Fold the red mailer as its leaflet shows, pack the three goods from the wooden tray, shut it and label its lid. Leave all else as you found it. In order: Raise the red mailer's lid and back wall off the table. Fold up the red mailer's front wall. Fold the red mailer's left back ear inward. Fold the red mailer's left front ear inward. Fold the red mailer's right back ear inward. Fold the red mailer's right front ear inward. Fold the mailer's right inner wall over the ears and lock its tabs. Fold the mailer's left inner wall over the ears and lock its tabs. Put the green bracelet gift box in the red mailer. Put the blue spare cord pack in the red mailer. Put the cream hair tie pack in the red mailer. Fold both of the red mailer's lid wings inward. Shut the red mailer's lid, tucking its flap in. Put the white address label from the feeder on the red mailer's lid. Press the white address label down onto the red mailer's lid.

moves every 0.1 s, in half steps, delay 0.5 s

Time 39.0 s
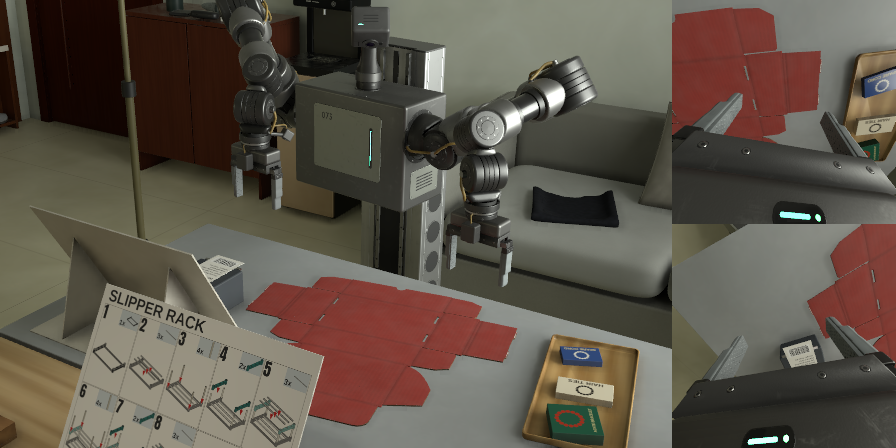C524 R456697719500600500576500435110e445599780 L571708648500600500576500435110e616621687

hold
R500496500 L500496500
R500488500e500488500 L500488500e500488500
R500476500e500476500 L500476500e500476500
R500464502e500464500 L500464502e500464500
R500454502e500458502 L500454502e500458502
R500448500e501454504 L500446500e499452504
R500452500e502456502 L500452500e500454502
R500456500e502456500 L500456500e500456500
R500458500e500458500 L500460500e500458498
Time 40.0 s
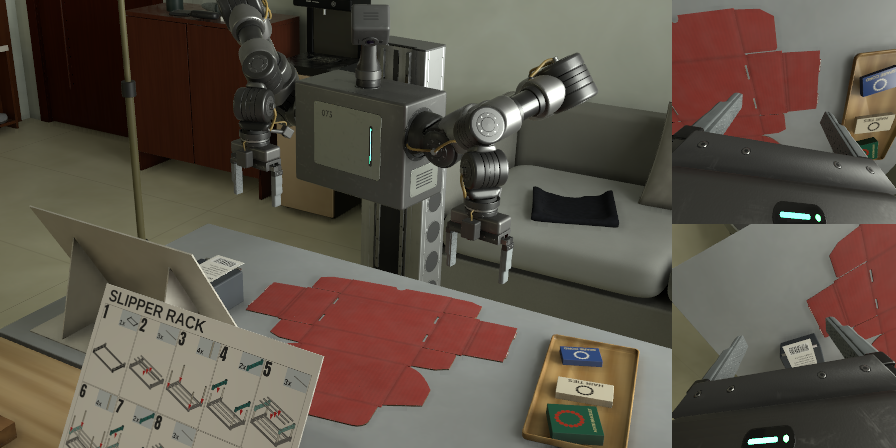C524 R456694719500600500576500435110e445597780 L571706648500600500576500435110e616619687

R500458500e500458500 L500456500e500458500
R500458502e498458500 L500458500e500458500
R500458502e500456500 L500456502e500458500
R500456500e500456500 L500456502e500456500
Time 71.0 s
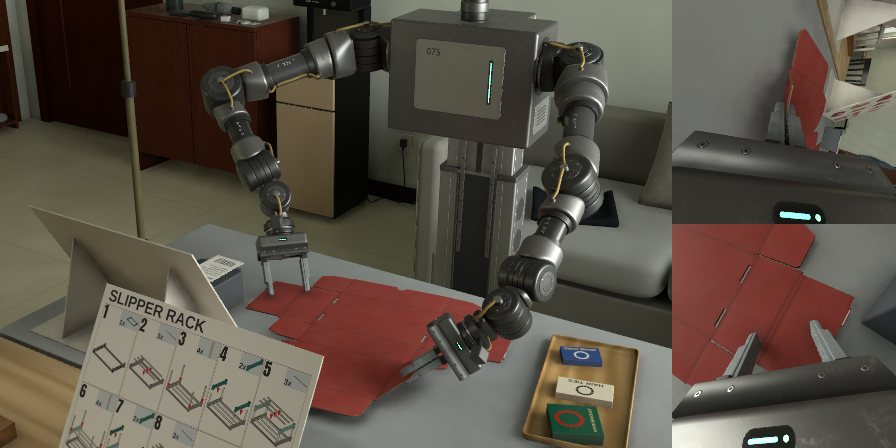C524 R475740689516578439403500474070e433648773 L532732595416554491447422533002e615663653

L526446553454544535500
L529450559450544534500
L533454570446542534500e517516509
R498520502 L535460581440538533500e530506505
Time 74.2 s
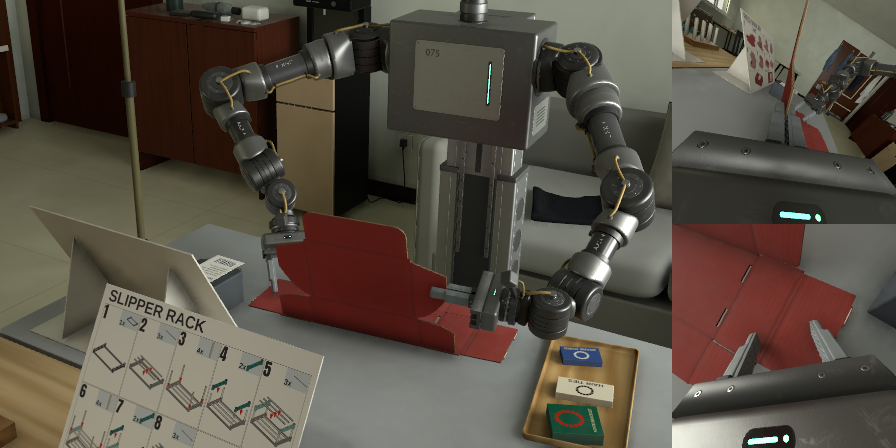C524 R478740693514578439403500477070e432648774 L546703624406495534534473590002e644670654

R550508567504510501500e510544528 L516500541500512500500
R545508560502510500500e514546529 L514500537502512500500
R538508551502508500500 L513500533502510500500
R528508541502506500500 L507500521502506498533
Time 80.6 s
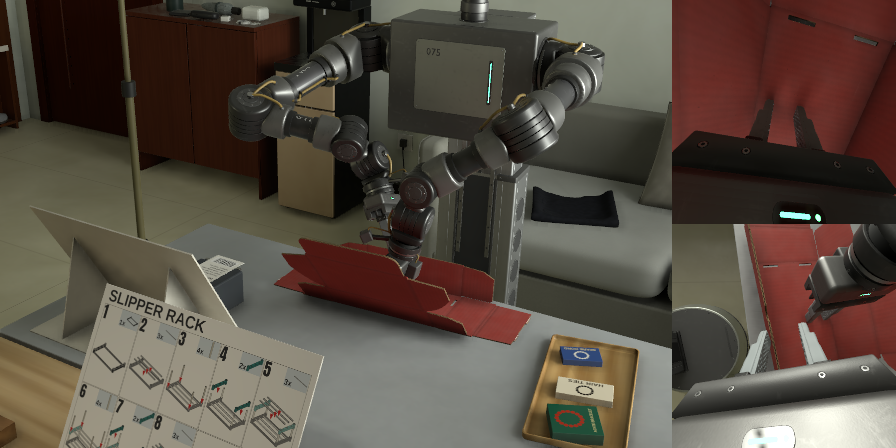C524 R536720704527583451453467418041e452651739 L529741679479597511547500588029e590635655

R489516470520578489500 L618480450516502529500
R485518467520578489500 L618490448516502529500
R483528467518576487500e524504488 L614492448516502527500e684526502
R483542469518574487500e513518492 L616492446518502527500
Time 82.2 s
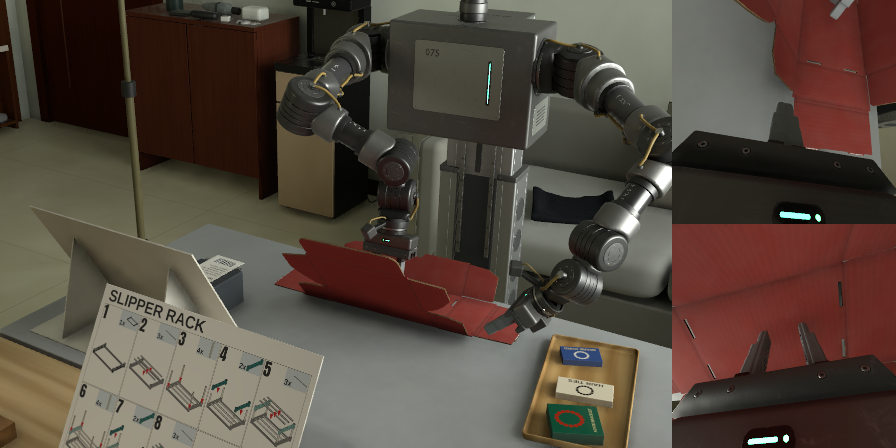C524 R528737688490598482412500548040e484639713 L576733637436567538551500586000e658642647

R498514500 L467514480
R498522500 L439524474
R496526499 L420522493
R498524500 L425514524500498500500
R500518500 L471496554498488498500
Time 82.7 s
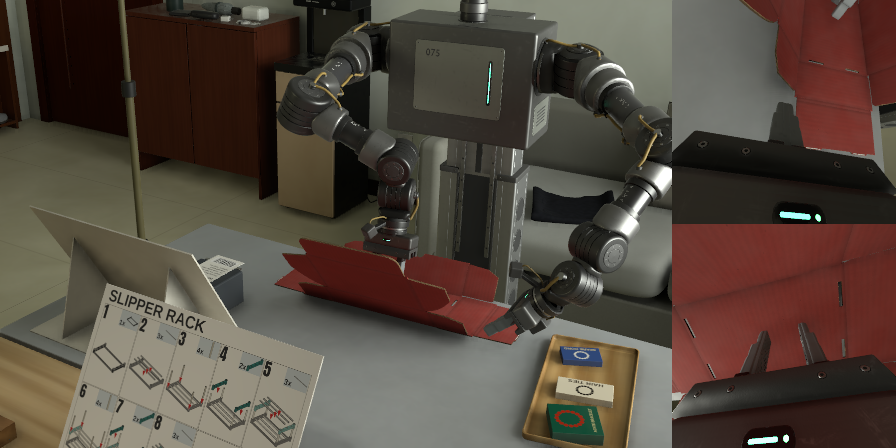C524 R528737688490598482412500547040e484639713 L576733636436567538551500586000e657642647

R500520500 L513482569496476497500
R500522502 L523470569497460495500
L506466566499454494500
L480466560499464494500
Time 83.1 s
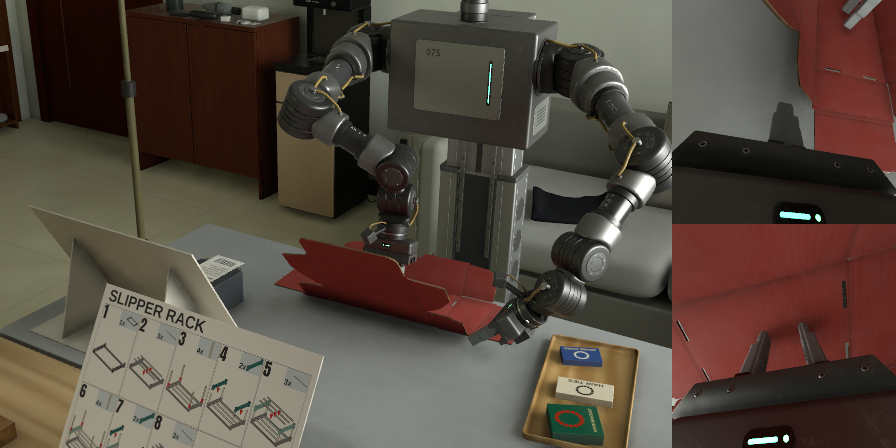C524 R528741688490598482412500547040e484642713 L566737633436567538551500586000e646647646

L461474554499478494500
L445486550499488494500e457498489
L438500545499492492500
L437510536499494492500
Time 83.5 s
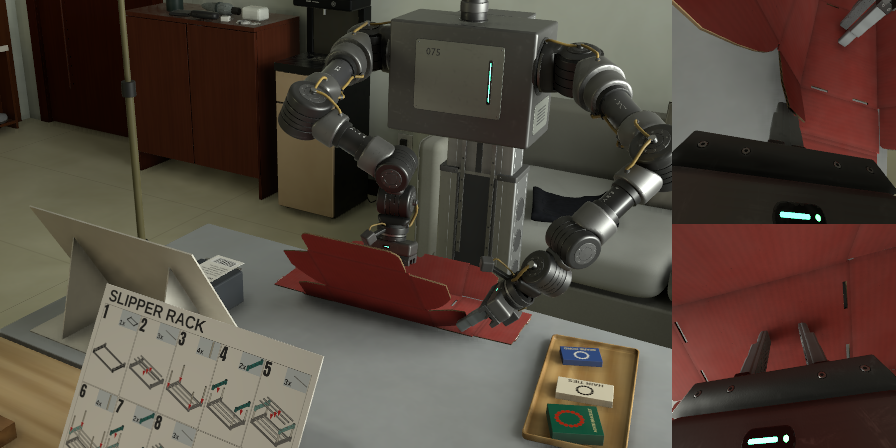C524 R528741688490598481412500547040e484642713 L564734646432569526536501593000e657646648

L441516529501494494500
L443520511501494496500
L448520496501496496500
L454512486499496496500
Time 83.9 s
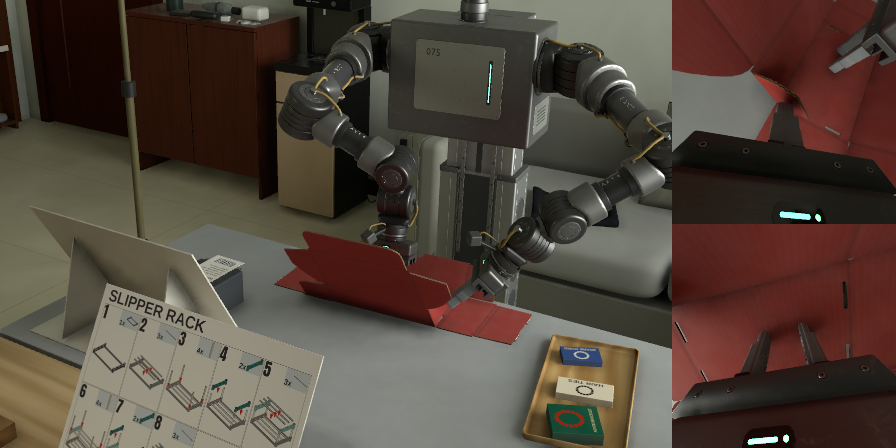C524 R528741688490598481412500547040e484642713 L558728658432572512518501598000e658645648

L464506486
L479504491500498498500
L497492495
L518446503
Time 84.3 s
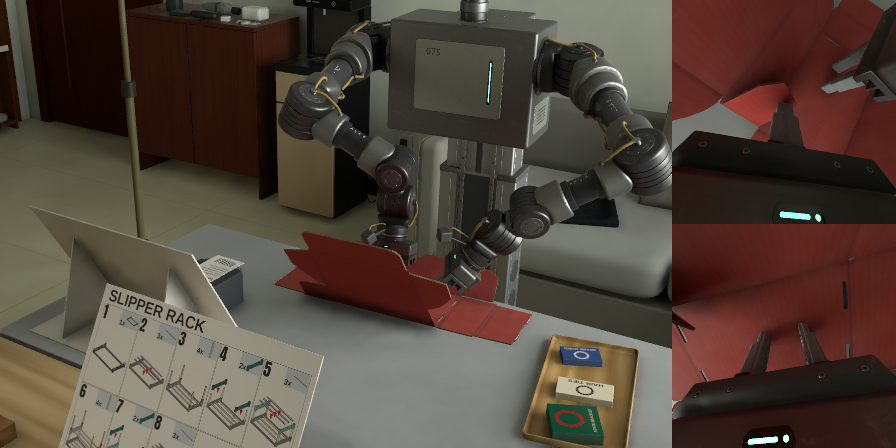C524 R528741688490598481412500547040e484642713 L544732664435575508513500599000e642649646

L539408506e549432488
L569410509e574430494
L595440511
L616474511
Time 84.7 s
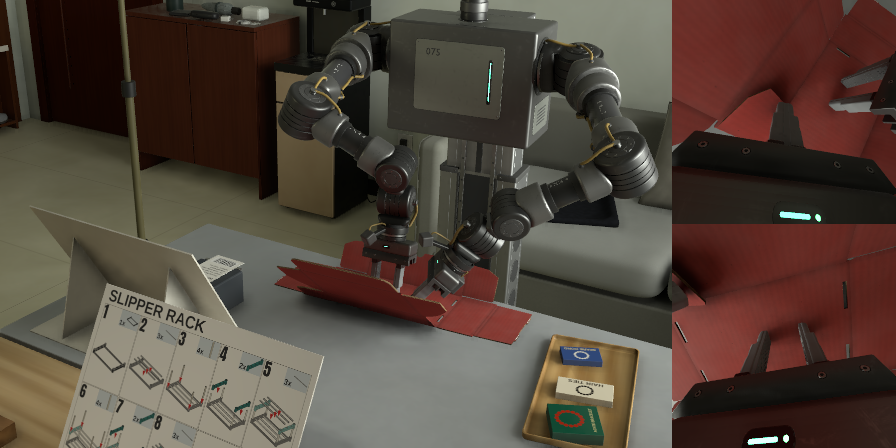C524 R528741688490598481412500547040e484642713 L538733662436577507511500599000e637649646

L626500512
L627522519501502504500
L617540529503504509500
L607556540504504515500e619532566
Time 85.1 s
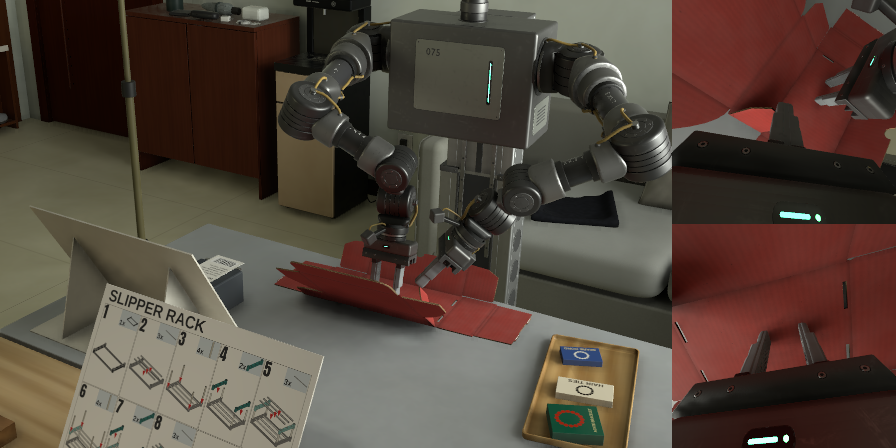C524 R528741688490598481412500547040e484642713 L546718663436577507511500599000e646639645

L597564550503504517500
L585566564502504514500
L562566577500504510500
L511554585
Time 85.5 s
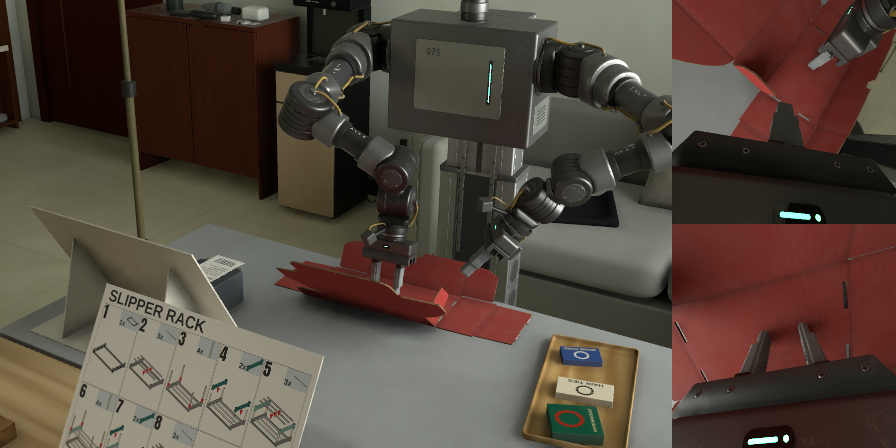C524 R528741688490598481412500547040e484642713 L571716667435576507511500599000e672637651

L460536571
L442512519502504498500e446528469
L449492463501510496500e450488459
L452480446499518494500e447466453
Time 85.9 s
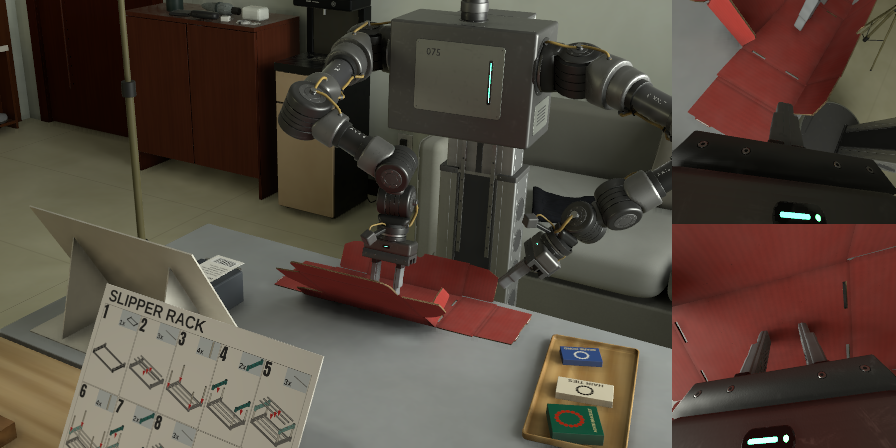C524 R528741688490598481412500547040e484642713 L593730679428568510514500599000e695647667

L442474456499524494500
L430476468499526492500
L422482479497526491500
L422490491497526493500
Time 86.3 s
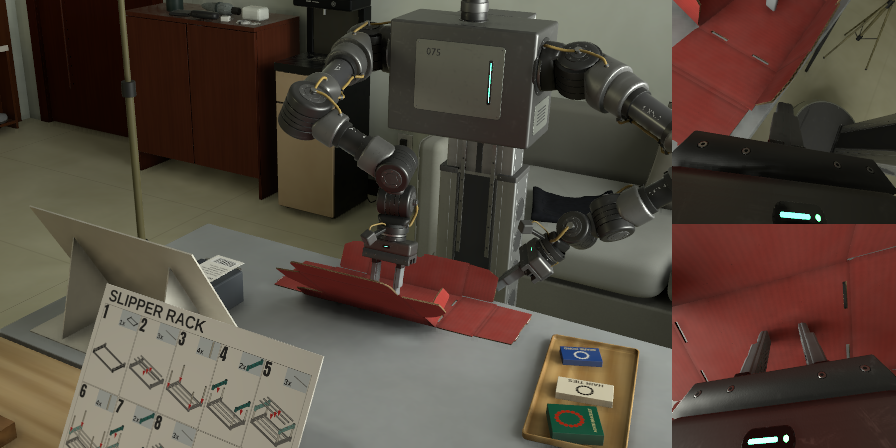C524 R528741688490598481412500547040e484642713 L587736689427567512517500599000e686652662

L426498506497524493500
L441506527497522493500
L456510544497522493500
L471514552497520495500
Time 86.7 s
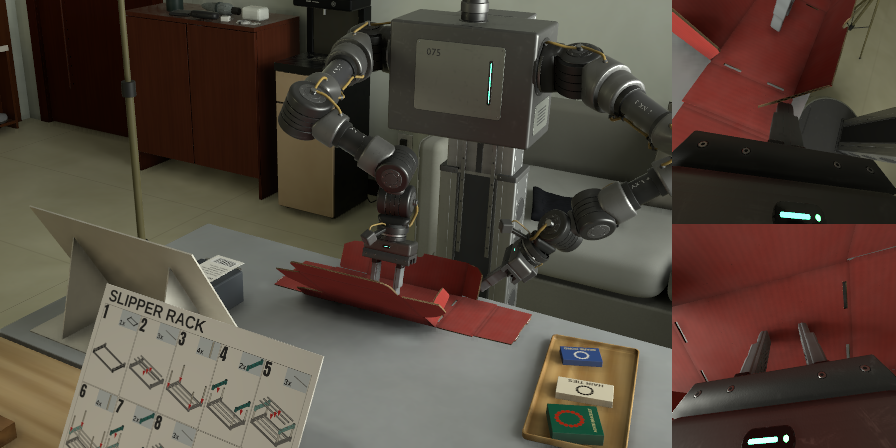C524 R528741688490598481412500547040e484642713 L577731682432570522530500595000e675648655

L478510551499518496500e444504493
L485506544499514496500e454502495
R495512503501504496460 L489504533498510498500e466500497
R475480514505524483500 L493504517
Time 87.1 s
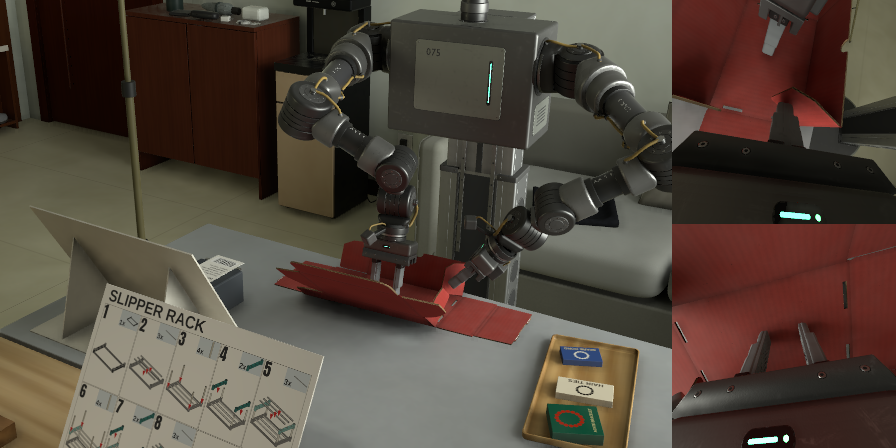C524 R528741688490598482412500547040e484642713 L563730683440574531546500589000e656647648

R449448526509548469500 L496496501
R422446534509570455500 L493482481
R408468542511582445500 L485472467498498498540
R402486545512588439500e344520659 L470480459495496491540
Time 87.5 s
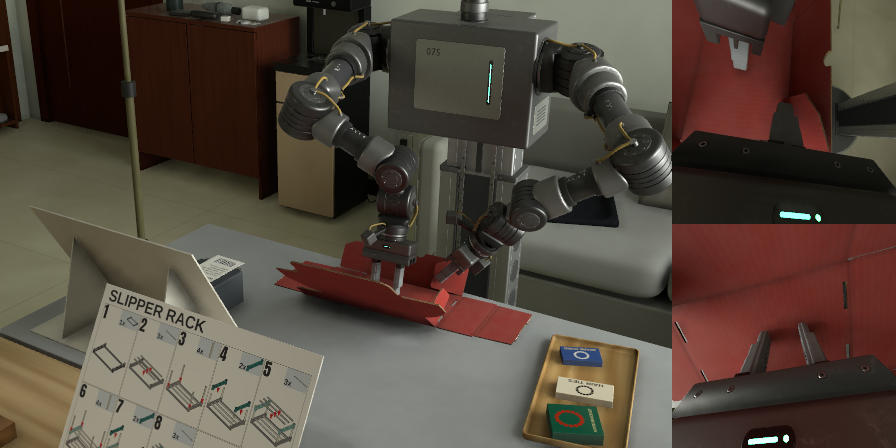C524 R528741688490598481412500548040e483642714 L558732694448577537558500581000e643648646

R400490540514588439500 L455494462490492484540
R400490540514588441500 L449508467487488480540
R401490535513586443500 L448516471485486479537
R400492516511582445500 L448520473485486477500
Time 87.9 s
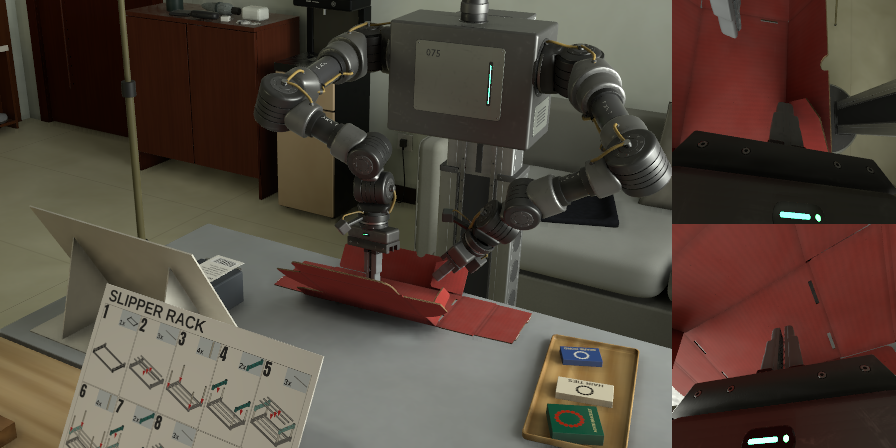C524 R519733692504599487431512571000e466639723 L557731694448577538559500581000e643647646

R403494488510572451500 L451520478487488480500
R412496457508558463500 L455526491490492486500
R429498440506540473500 L463528502
R456500448503524484500 L477522504
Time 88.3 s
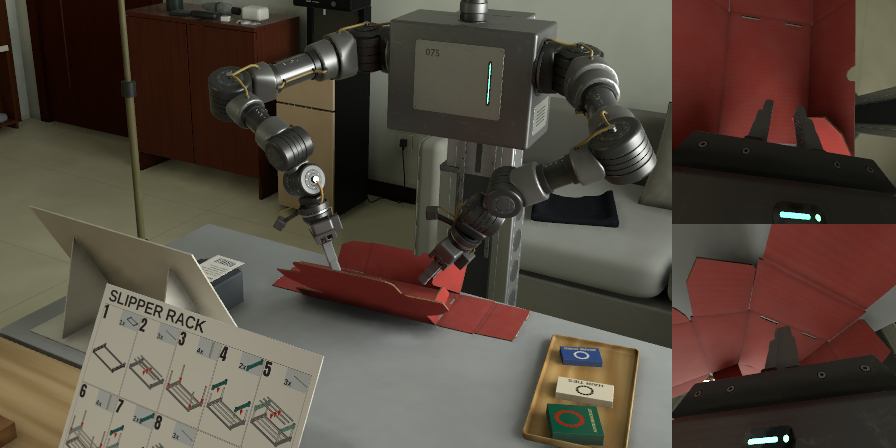C524 R496730701539590481503519598000e434645766 L548730685455584529554499584045e627640645

R477500470501514492500 L489512502500500500500
R491500490 L495504503
hold
hold
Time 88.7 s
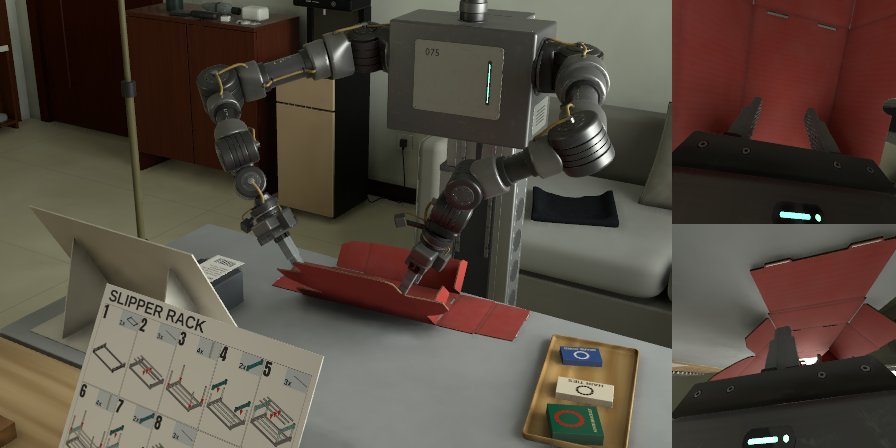C524 R479729699552578466548506587000e431649779 L539733682464591520548500588060e614639647

hold
R502500498
hold
hold
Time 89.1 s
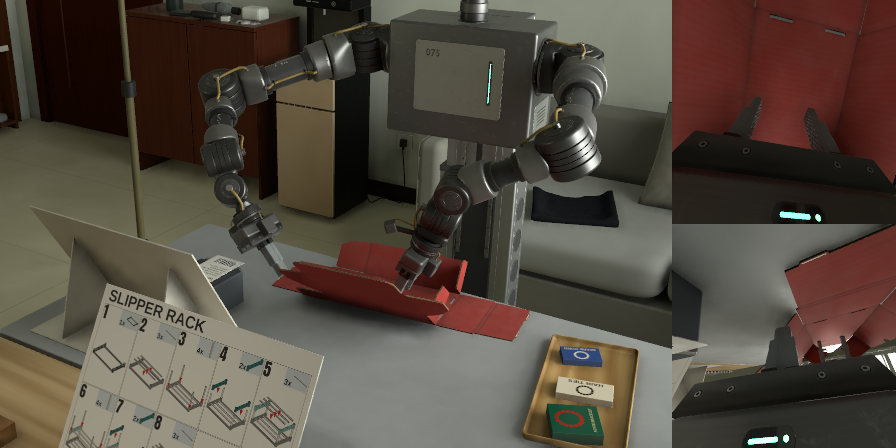C524 R472729692554574461559500581000e432650777 L535736683464591520548500588060e609641648

R502500500
hold
hold
hold
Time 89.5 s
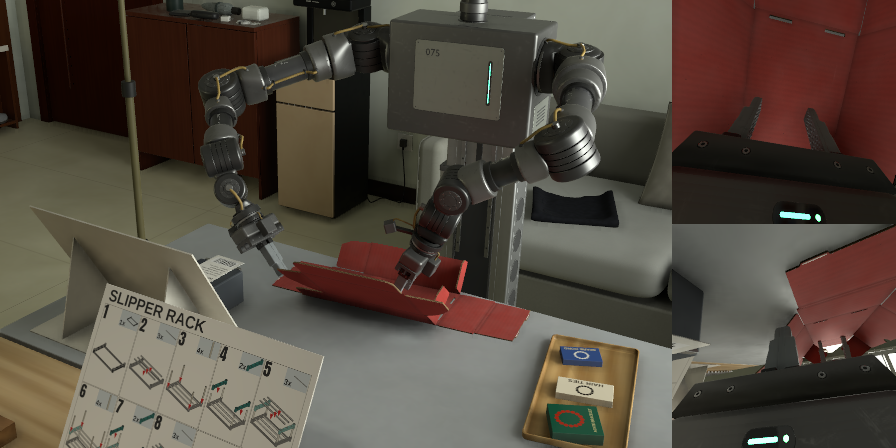C524 R472729692554574461559500581000e432650777 L535736683464591519548500588060e609641648

R492508472505508507500e507496471 L499512506500496500500
R487518445512516514500e516494440 L498522512500492500500
R497524433514518514500 L498528510
R512528437510514512500 L500524502
R532530453505508509500 L500518498
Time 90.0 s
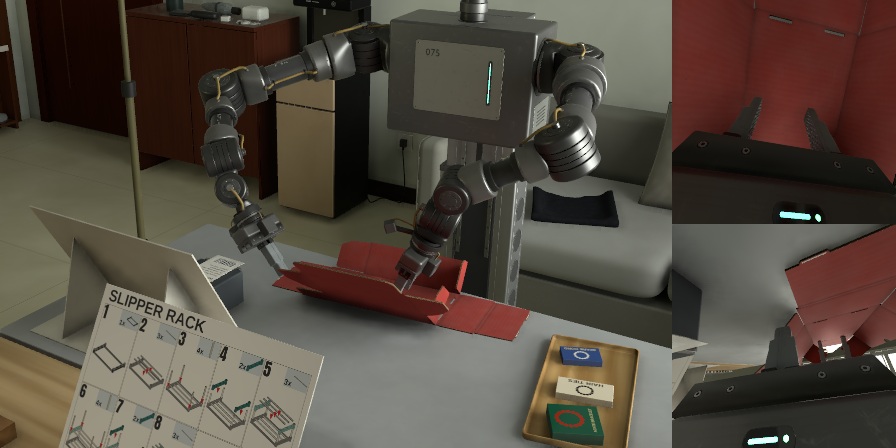C524 R473729692554574461559500581000e432650777 L535736683464591519548500588060e609641648

R547530473501504504500 L500522500
R552512517498504498500
R550488557495504493500
R549468563490506488500
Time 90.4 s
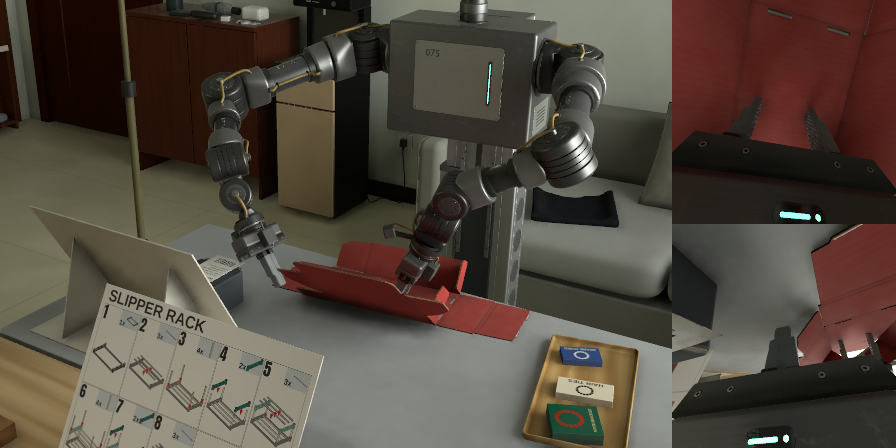C524 R472733680543582462567499574000e437651764 L535740685463591518545500590060e609645649

R559470548490506486500
R566466515491506490500e494502521
R572474495
R576490484502502500500
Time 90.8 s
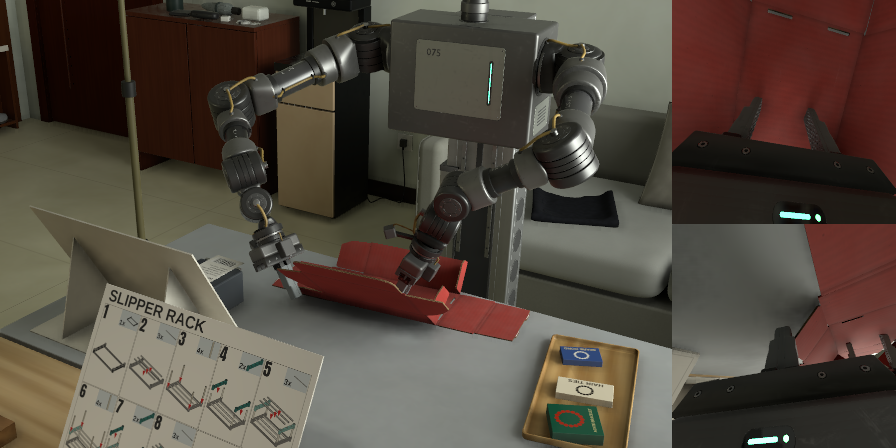C524 R480735679541582459570501572000e439654761 L535740685463591518545500590060e609645649

R575506476
R571520477504502501500
R566528480504502503500
R553526470
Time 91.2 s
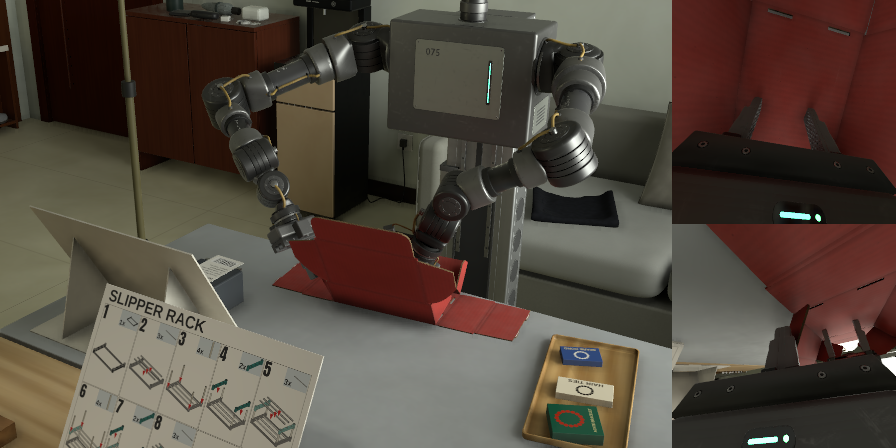C524 R492729688544576453573500569000e435655773 L535740685463591518545500590060e609645649

R541522460
R525518459502502500500e525506457
R511514469
R503508480
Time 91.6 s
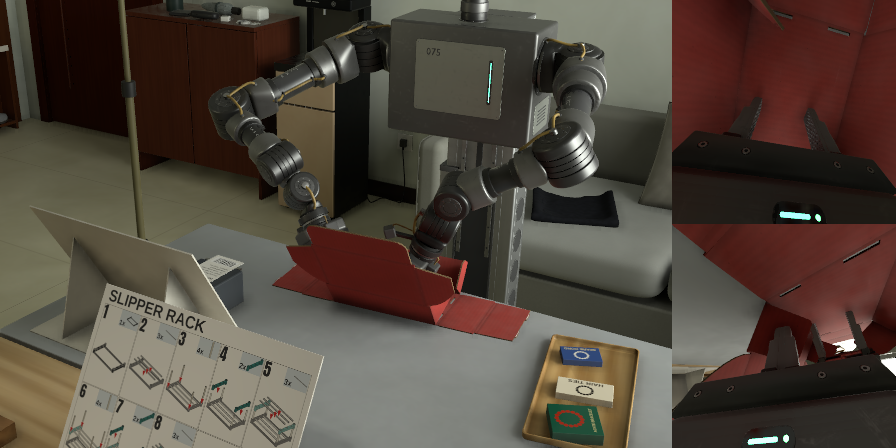C524 R507730684543577454574500568000e439658764 L535740685463591518545500590060e609645649

R499496494
R492456511
R486416526
R479400541
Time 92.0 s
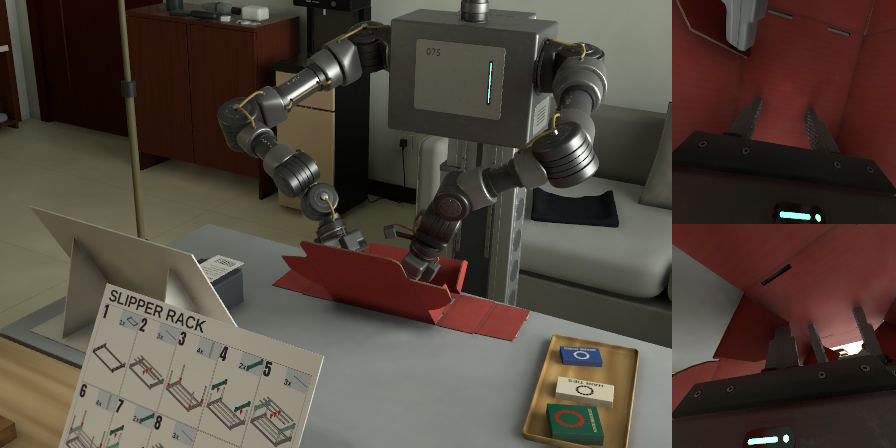C524 R515734677542579454574500567000e446663755 L535740685463591518545500590060e609645649

R471412556
R453450575e454456572
R441486592
R437510601
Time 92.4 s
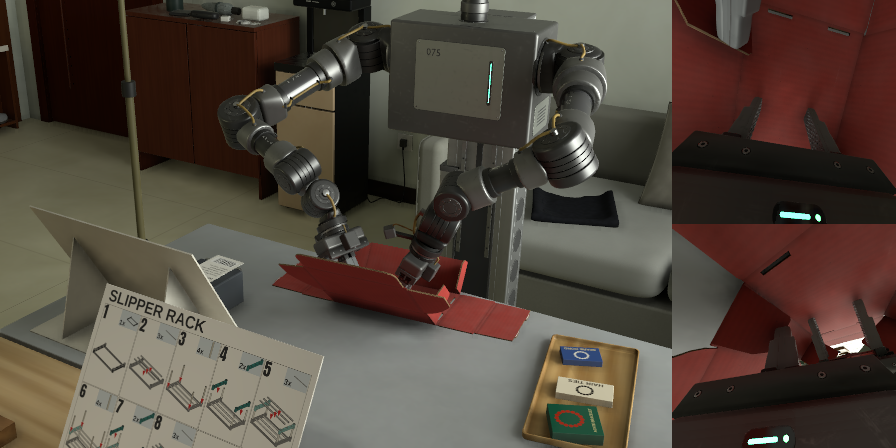C524 R515729677541578454574500567000e446661753 L535740685463591518545500590060e609645649

R441520604
R455536602498498498500
R469550600495496495500
R482558598495494493500
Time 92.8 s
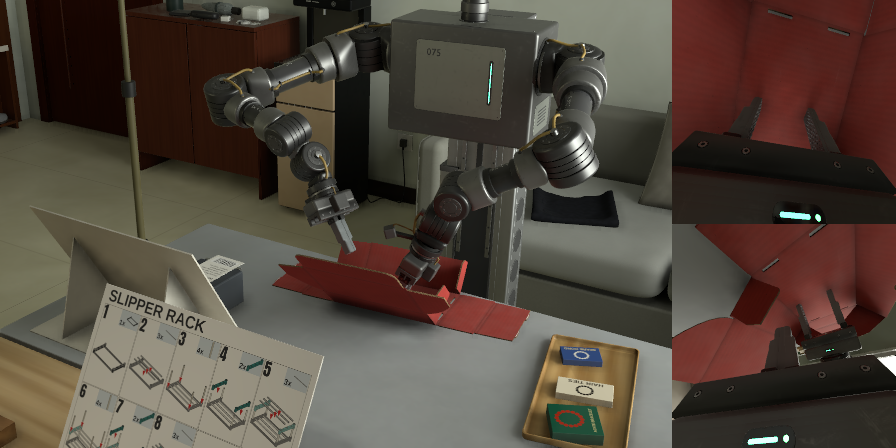C524 R508714691541579454575500567000e437650763 L535740685463591518545500590060e609645649

R492562600495494493500
R511560595e507508582
R532558590498500498500e512516563
R563544551e514536514
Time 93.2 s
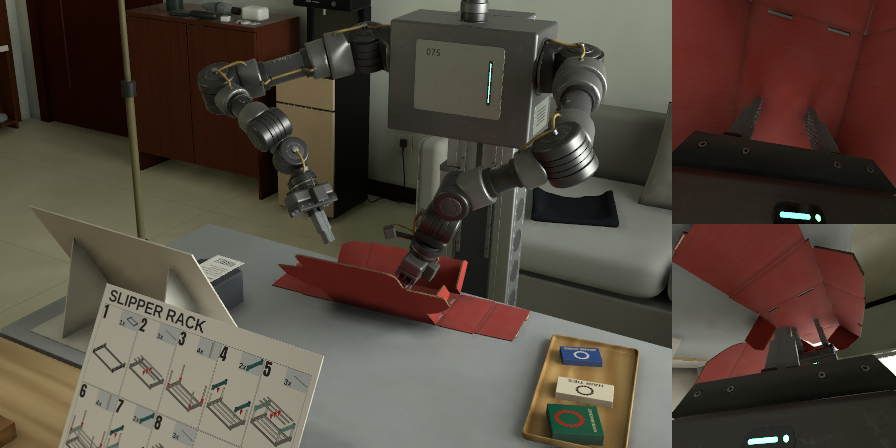C524 R497719712542578453574500567000e430649788 L535740685463591518545500590060e609645649

R578532507e515554470
R545512459500494500500
R499494431502488500500
R482478424502482502500
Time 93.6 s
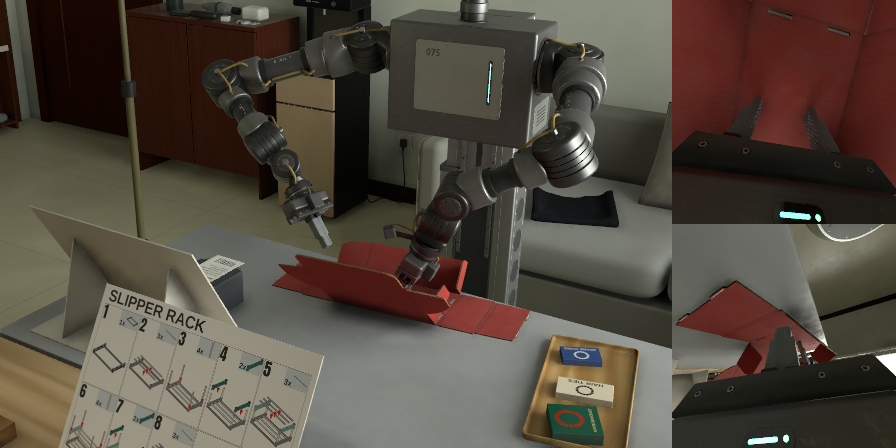C524 R497731732546575452572500569000e430652809 L535740685463591518545500590060e609645649

R494474426504478503500
R516476424504476503500
R533480420504474503500
R542488430504474503500 L500522500
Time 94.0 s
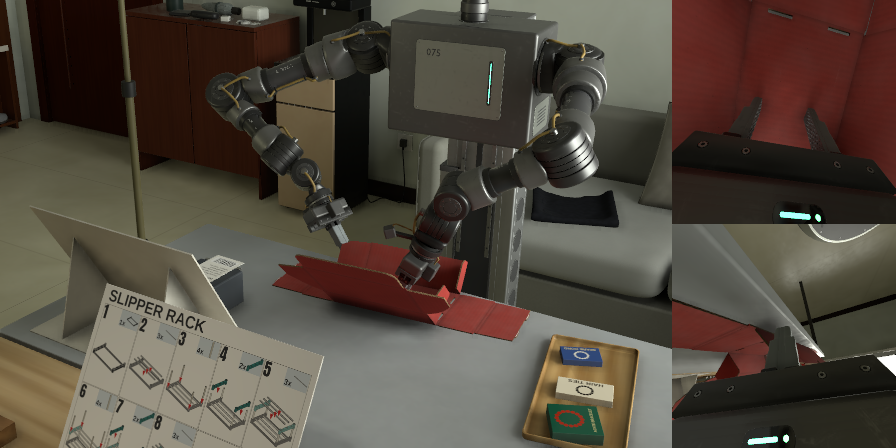C524 R508736732548574453570500571000e433660807 L535740685463591518545500590060e609645649

R546496443502474502500e523496398
R554506464502476502500e526504415
R559514485501478504500e527512432
R561516502501482504500
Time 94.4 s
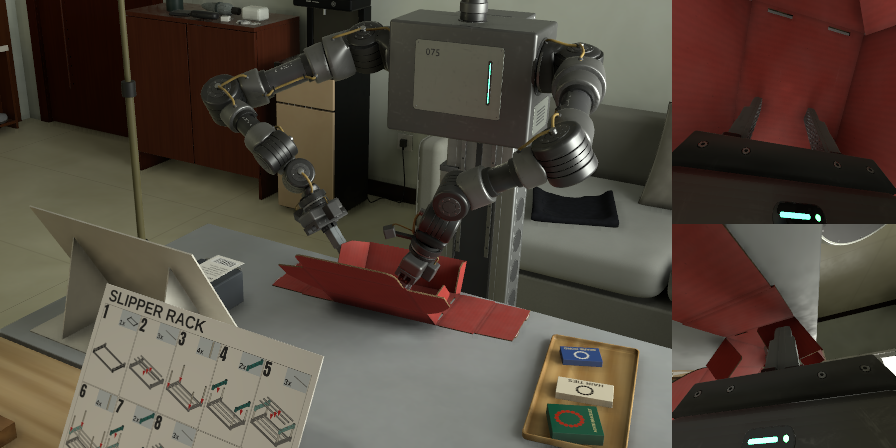C524 R509731718553576462559500581000e432658791 L535740685463591518545500590060e609645649

R556514507502482502500
R545510507502486500500
R535508508500490500500
R519504505500494500500
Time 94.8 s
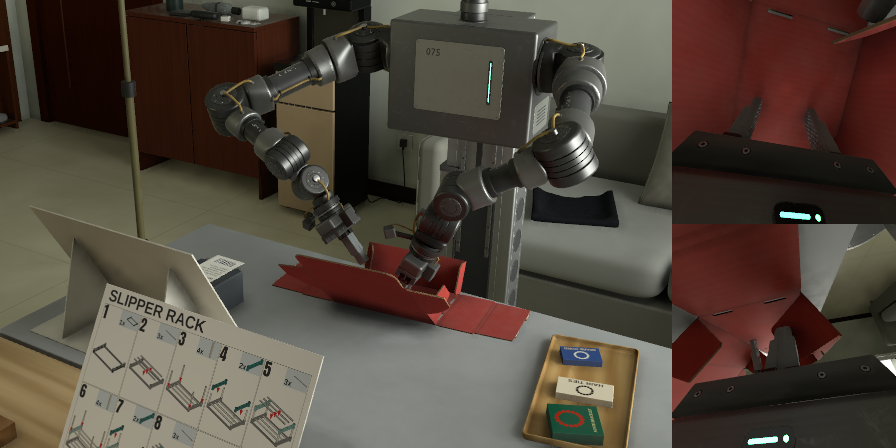C524 R519730709557577473543500590000e436658771 L535740685463591518545500590060e609645649

R504494501
R481456493
R461416488500498502500
R438412492496482510500
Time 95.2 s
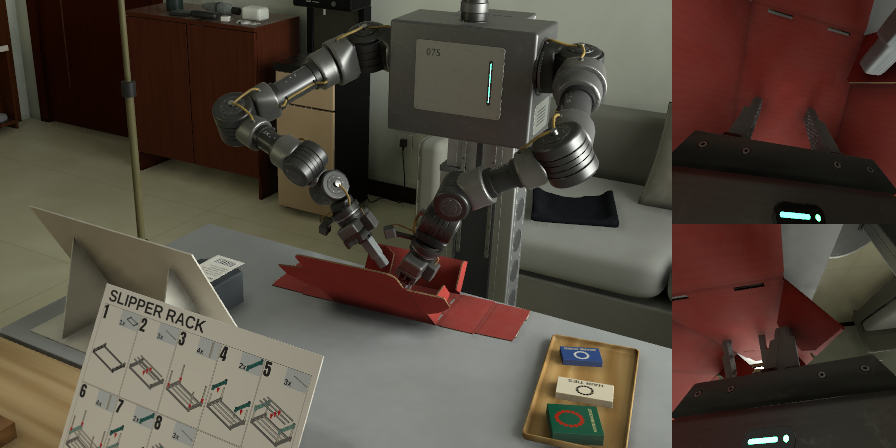C524 R530733710558579480533500595000e442661761 L535740685463591518545500590060e609645649

R420438505493460519500
R398474518489436531500e483414491
R378504527485416540500
R369524531482406546500
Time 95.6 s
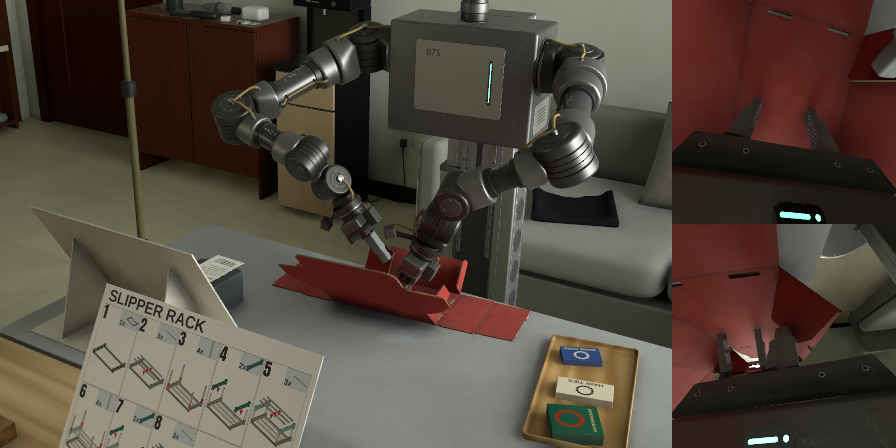C524 R528724710558579481530501595000e440656760 L535740685463591518545500590060e609645649

R371534532482406546500
R374548528483412544500
R380560525485420540500e498486502
R391564523488428537500e497498506
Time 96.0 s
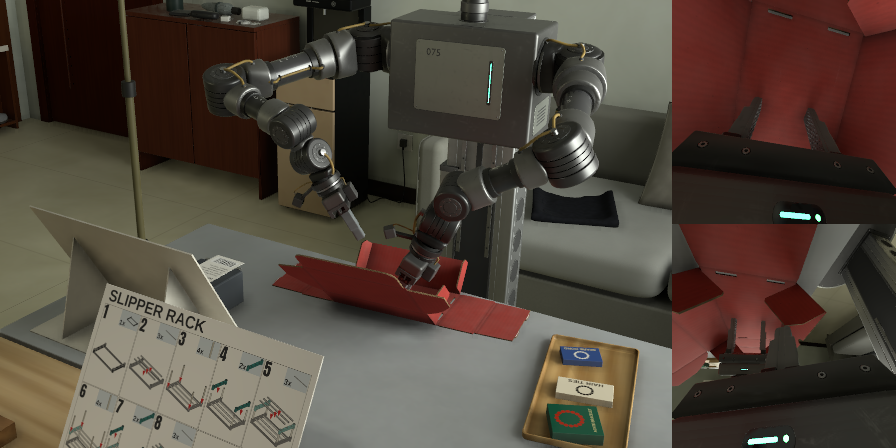C524 R512716712549587493498509600000e436643760 L535740685463591518545500590060e609645649

R406560517489438533500
R433544511492456523500
R461526506496474513500
R482512501497488506500
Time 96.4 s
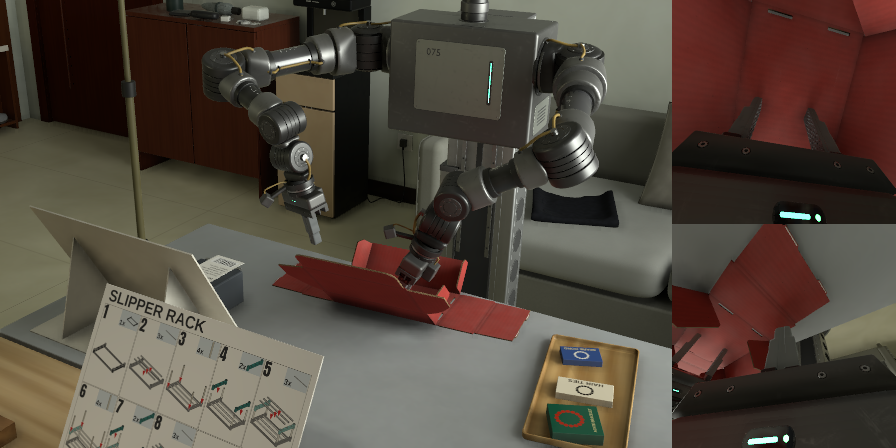C524 R487723719521598504437511577000e435634759 L535740685463591518545500590060e609645649

hold
hold
hold
hold
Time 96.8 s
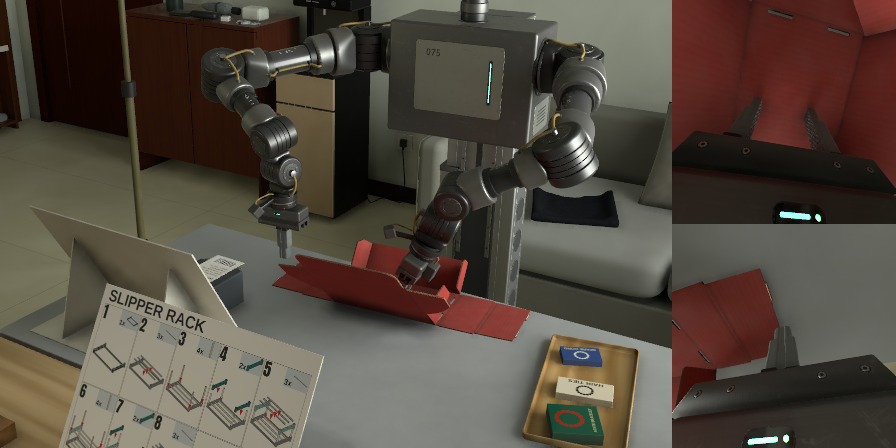C524 R471733722502600501412501547000e435635761 L535740685463591518545500590060e609645649

R498504498
R496506497
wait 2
R499502496
hold
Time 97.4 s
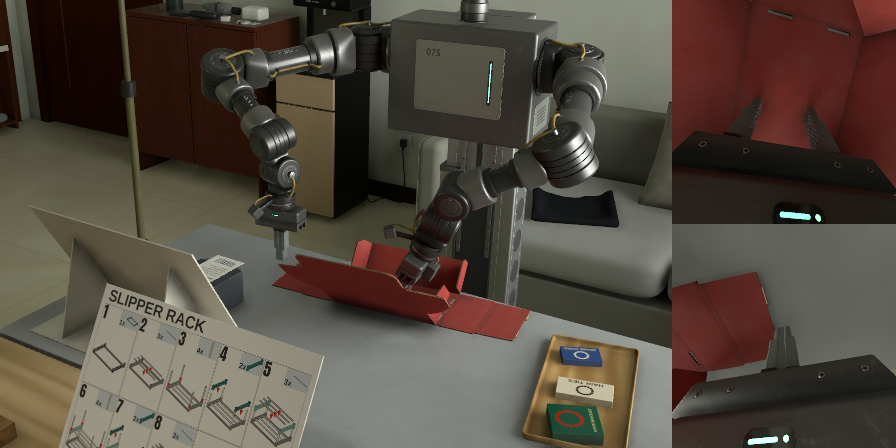C524 R469734722500600500410500544000e434635762 L535740685463591518545500590060e609645649

hold
R498524500 L498518500
R498542500 L498516500
R502544498 L498520500
R507530495 L498524500
R514516490 L498526500
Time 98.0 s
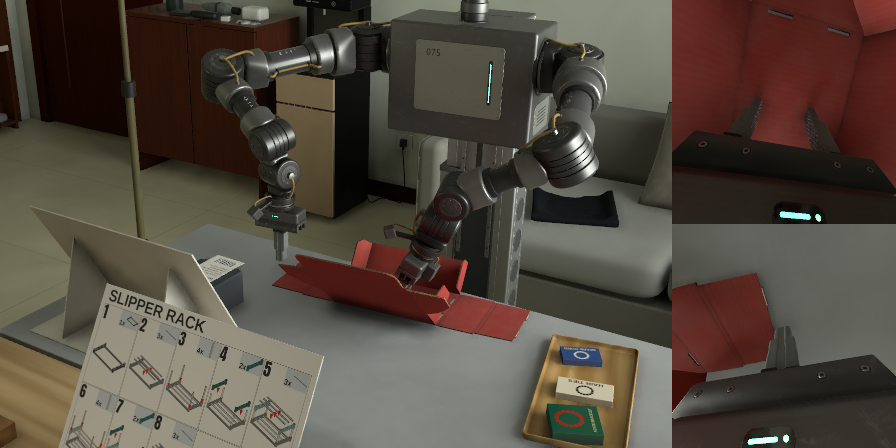C524 R469734722500600500410500544000e434636762 L535740685463591518545500590060e609645649

R516508488
R512506490
R508504491
R508502491
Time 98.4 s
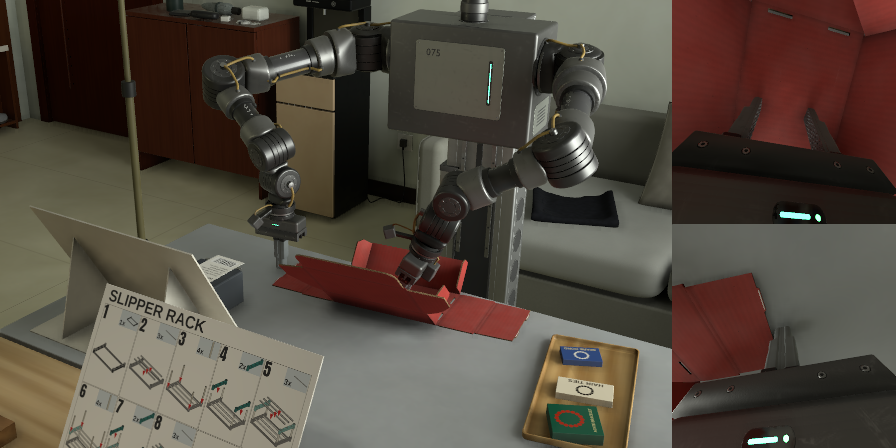C524 R469741722500600500410500544000e435640761 L535740685463591518545500590060e609645649

R508498491497500493500
R508488491496500489500
R508480491492500485500
R510474489491500482500
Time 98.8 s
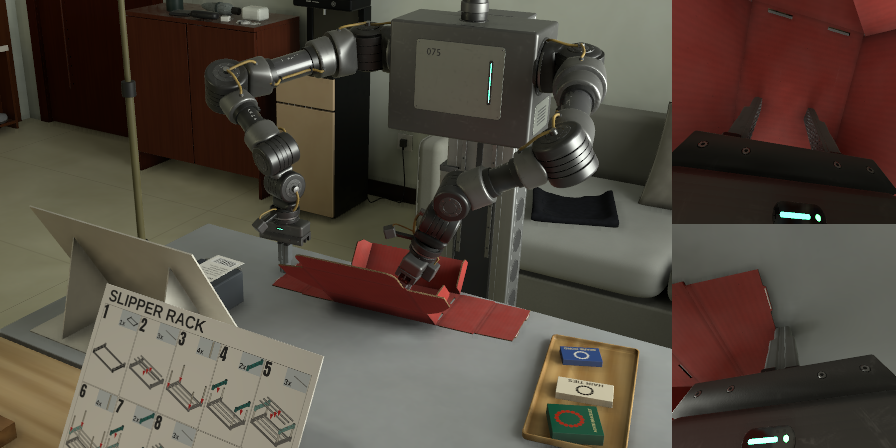C524 R471742722499600500410499544000e436641759 L535740685463591518545500590060e609645649

R512470490489500480500
R516470486489500478500
R518472487489500478500
R521474485489500478500
